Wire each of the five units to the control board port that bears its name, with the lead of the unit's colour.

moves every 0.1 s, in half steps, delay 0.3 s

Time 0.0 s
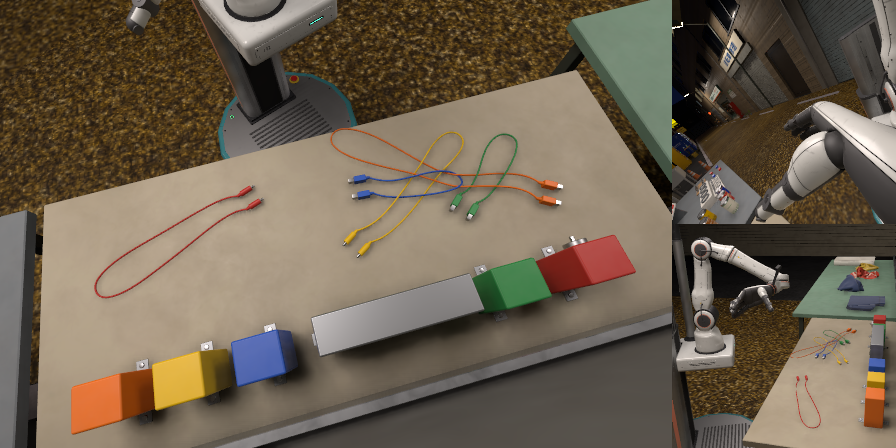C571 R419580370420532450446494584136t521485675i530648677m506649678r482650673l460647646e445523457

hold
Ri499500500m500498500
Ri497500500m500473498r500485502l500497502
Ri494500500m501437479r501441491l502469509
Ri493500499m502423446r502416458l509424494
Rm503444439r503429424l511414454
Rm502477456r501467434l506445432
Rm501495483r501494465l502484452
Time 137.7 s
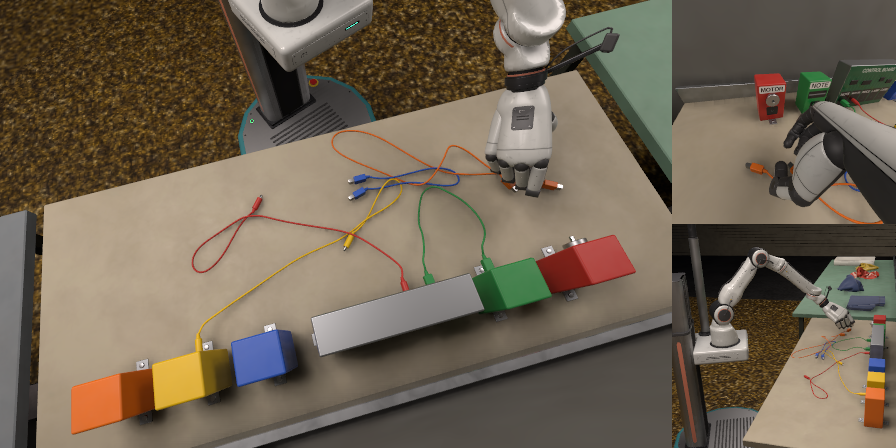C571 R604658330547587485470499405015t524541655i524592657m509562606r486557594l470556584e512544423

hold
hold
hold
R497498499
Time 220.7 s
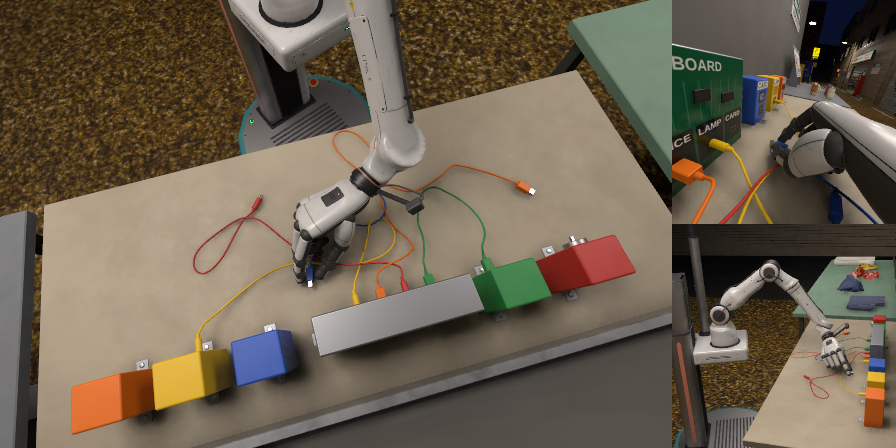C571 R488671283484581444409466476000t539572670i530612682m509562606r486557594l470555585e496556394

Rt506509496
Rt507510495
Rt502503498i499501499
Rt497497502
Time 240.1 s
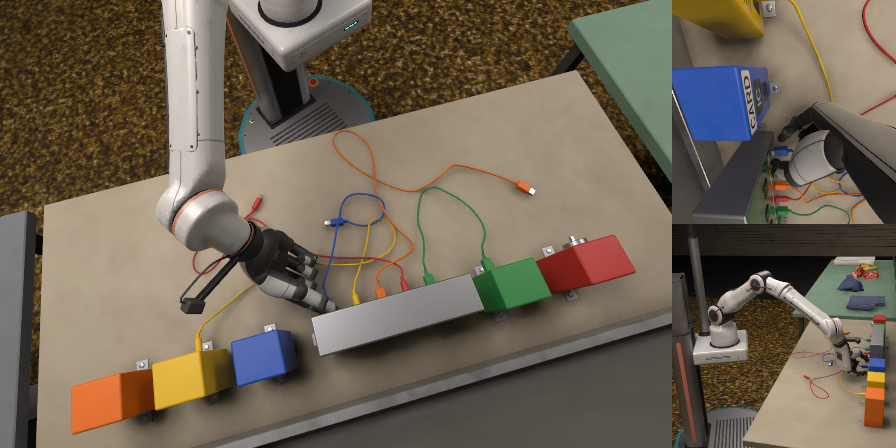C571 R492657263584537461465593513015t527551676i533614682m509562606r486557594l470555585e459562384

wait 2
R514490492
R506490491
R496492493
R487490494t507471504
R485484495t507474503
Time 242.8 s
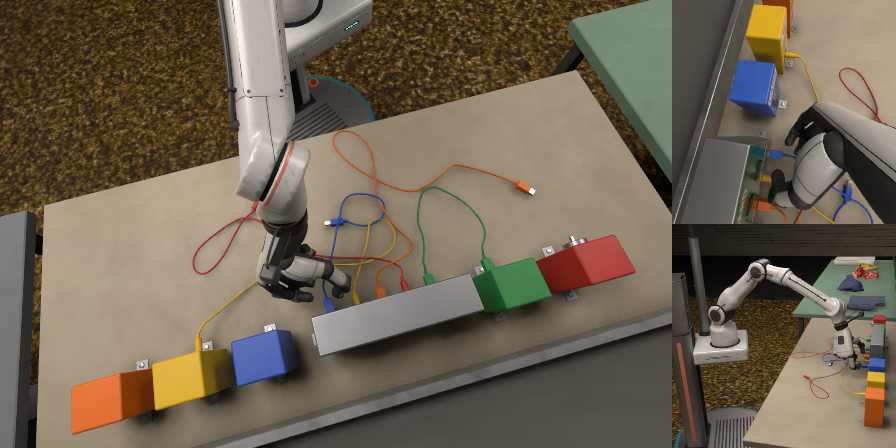C571 R492654266556575464418556488029t522529660i524595657m509562606r486557594l470555585e473550394

R507518507487492529500t501507499i500498500
R503520505490494522500t500497499i500497499
R502528503494498513500t500505497i501489495m500500497r500500497l500501497
R501532502t500501500i499500500m499500500r500499500l500501500
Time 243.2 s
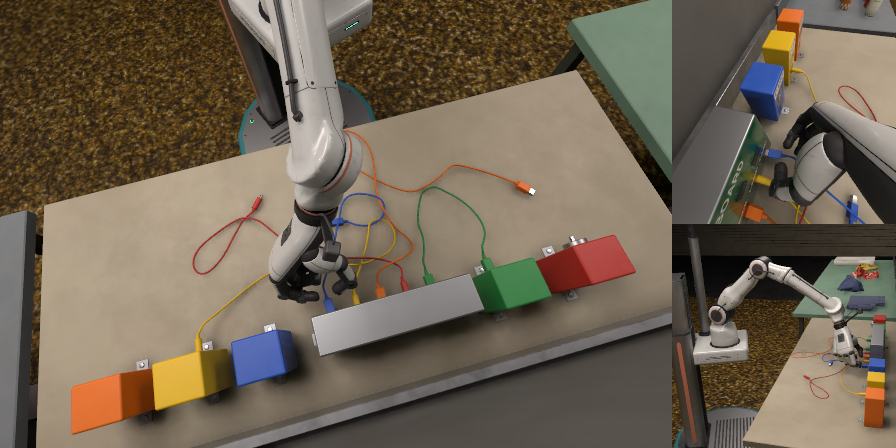C571 R493657267540582459409534477014t524541655i525591657m509562605r486557594l470555585e478549396

R501526502t501507499i501496499m500500499r500500499l500500499
R499516503t500500502i499506503m500500502r500500502l500499502
hold
Ri499504501
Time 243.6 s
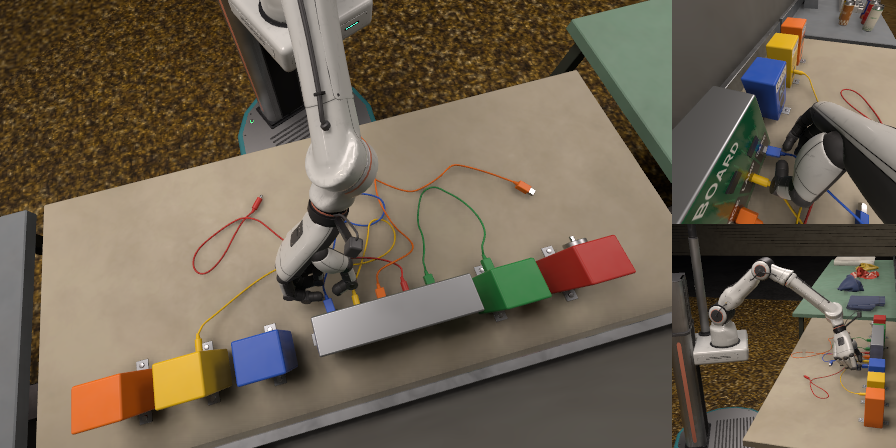C571 R493663267536583458407528476010t524543653i525586655m509562604r486557593l470556584e480550394

hold
hold
Rt500505500i500497500
Rt500507500i500495500
hold
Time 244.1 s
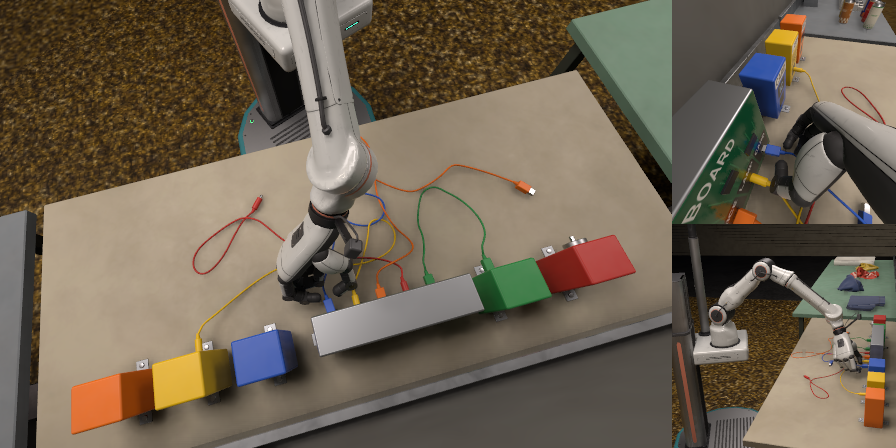C571 R493665268536583458407528476012t524543655i525590656m509562605r486557594l469555585e480551394

Ri501495500
Ri501495500
Rt500502500i501495500
Rt500503500i500495500
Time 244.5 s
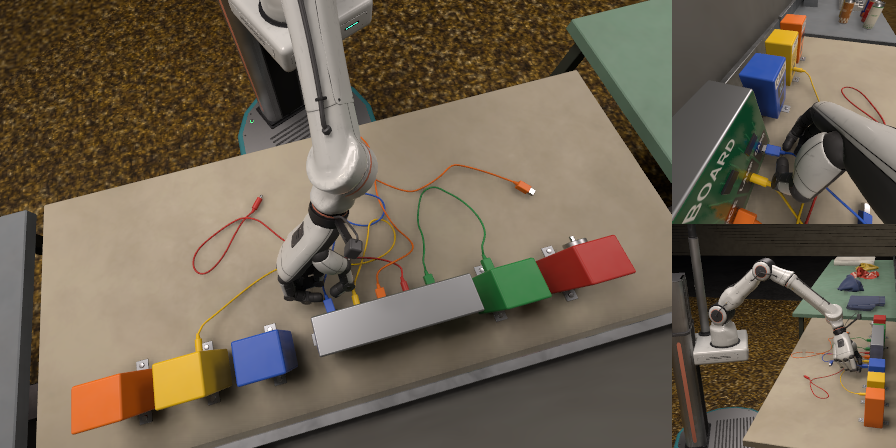C571 R493665268536583458407528476003t524550655i525585657m509562605r486557594l469555585e480551394

Rt500504500i500495500
Rt500504500i500494500
Rt500504500i501494500
Rt501504497i501495497m500500499r500500499l501501499
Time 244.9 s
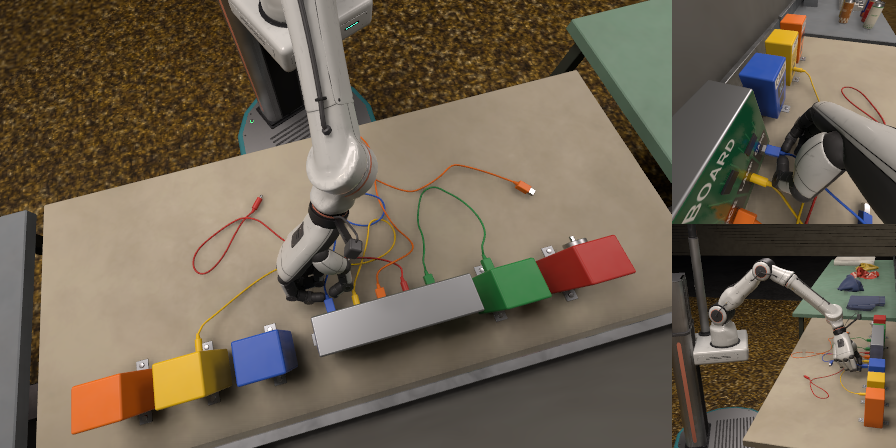C571 R493665268536583458407528476000t524552655i526580657m509562605r486557594l469555585e480551393

Rt502516491i503484490m500500496r500500496l501501497
Rt504526485i506475483m500499495l501501496
Rt504529483i506474482m500500495r500500496l501501496
R500498500m500500495r500500496l501501496
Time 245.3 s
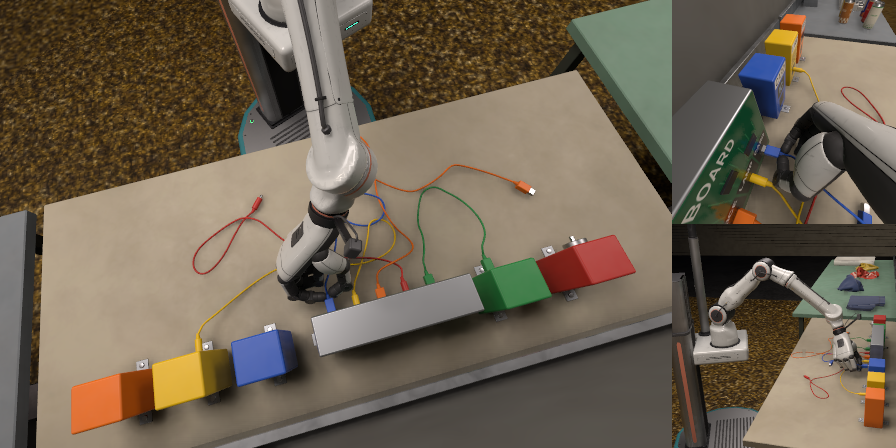C571 R493665268536583458407528476000t524553655i526578657m509562604r486557593l470556584e480551394

R502496492500504500500m500500495r500500496
R505494485498508501500m500500496r500501496l500501497
R507492481498510501500i505476484m500500496r500501496l500501497
R510490475498510501500m500500496r500501496l500501497
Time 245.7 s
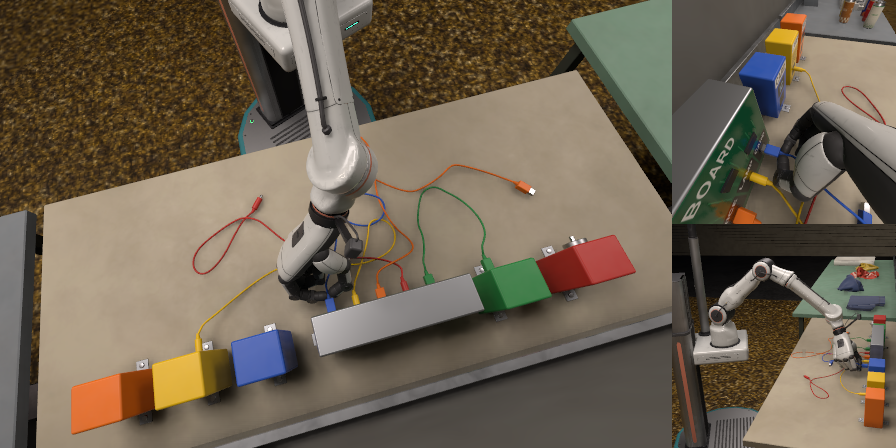C571 R493665268536583458407528477000t524553656i526575656m509562597r486557587l470557579e481552393

R511488472498508501500m500500496r499501496l500501497
R514488473498506501500
R511486479t506526484i505477486m500501498r499501497l500501497
hold
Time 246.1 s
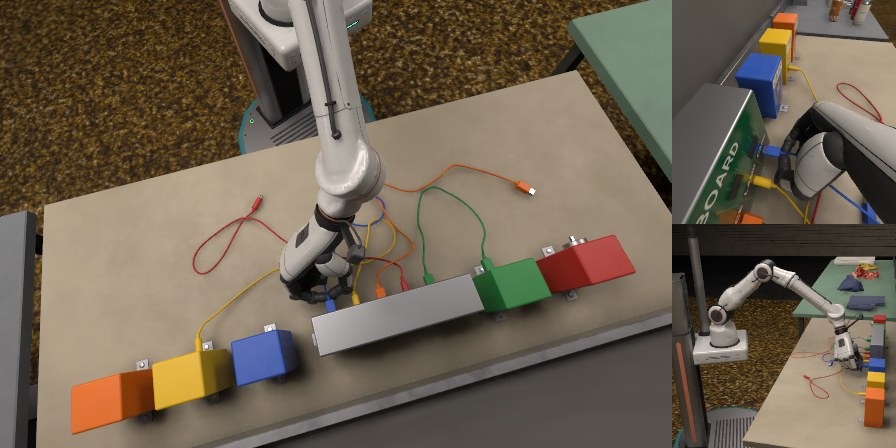C571 R494665266533583455405528484000t523555655i527575654m510562593r486558583l470558575e482553392

Rm500502498r500502498
hold
hold
R506486487500492500500
R501488494500486500500
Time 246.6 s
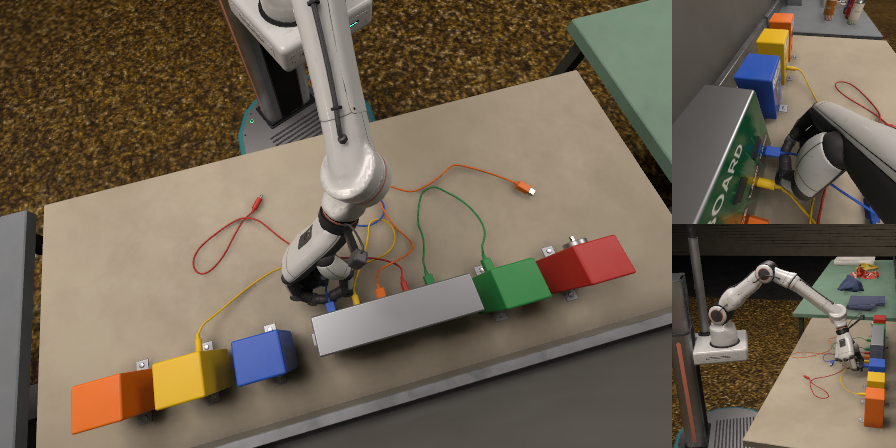C571 R494666265531583454405528487000t522556654i527575654m510563589r486560579l469559572e483555391

R500490500500486500500
R498490504501490502500
R500490504
hold
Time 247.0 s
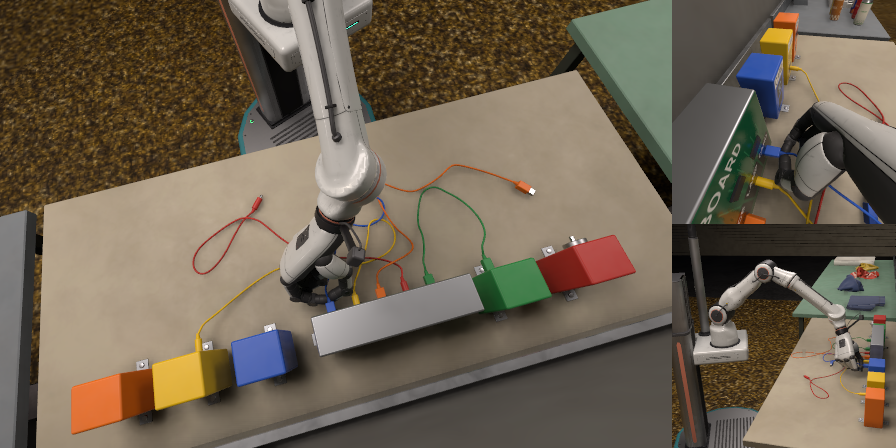C571 R494666266534583455406528482000t522556654i527575654m510564589r486560579l469559572e482554392

hold
Rt505522486i504480488m500500501r500501501l500500501
R499492503t503508494i501494495m499501505r500500505l500500504
Rt502492499i498511501m499499512r500497511l501497509
Rt502486502i498517502m500499509r500498507l501496510
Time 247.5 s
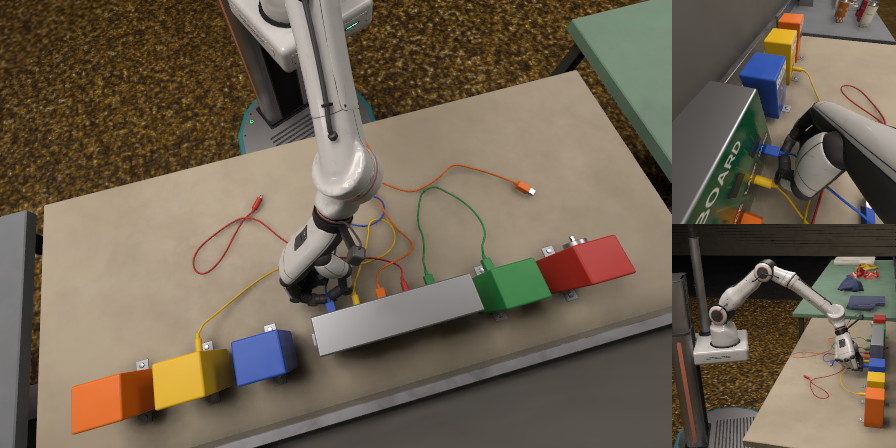C571 R494665266534583457406528479000t523556655i527575655m510564589r486560579l469559572e481553392

Rt502484502i497518503m500499506
Rt501491500i499509501m500500503r500500503l501499504
Rt500498499i500502500m500500503
Rm500500503
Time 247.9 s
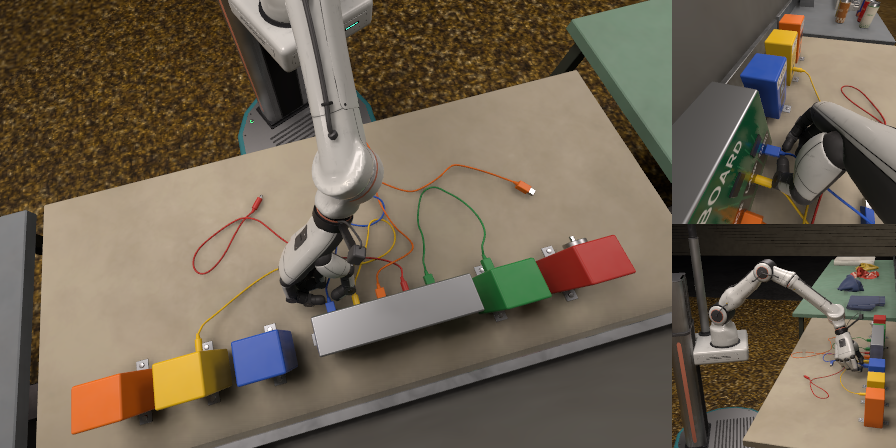C571 R494664266534583457406528479008t524546655i525587656m509563599r486558589l469556582e481553392

Ri500499500m500500503r500500503
hold
R499486506m500500502r500499502
R499462510m500499502
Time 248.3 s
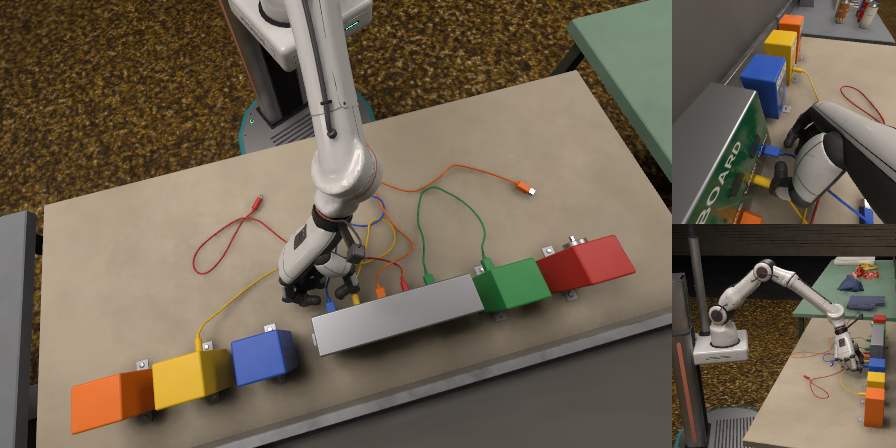C571 R494665266534583457406528479015t525541655i525593656m509562603r486558591l470555584e481552393

R496448517500506500500
R494448525501518502500
R496460531503528505500
R498472532503534505500
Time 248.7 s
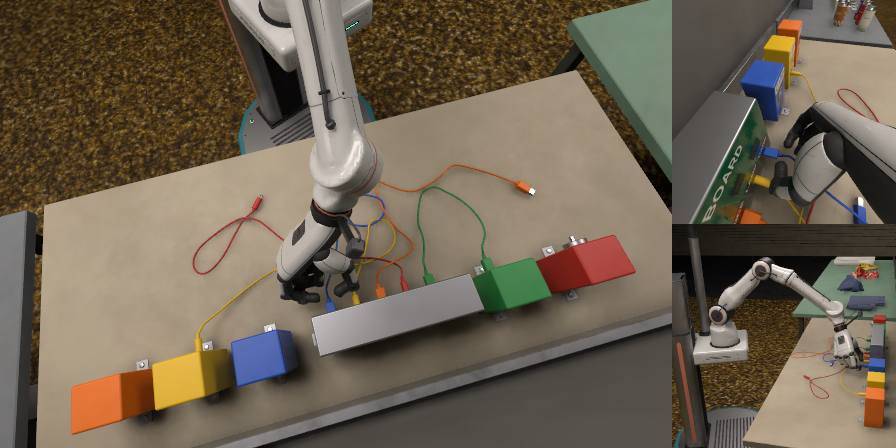C571 R493658268534583456406528481015t525541655i524592657m509562606r486557594l470555584e481549396

R500484531503536505500
R498492532503536505500
R500496531503536505500
R500498531504534507500
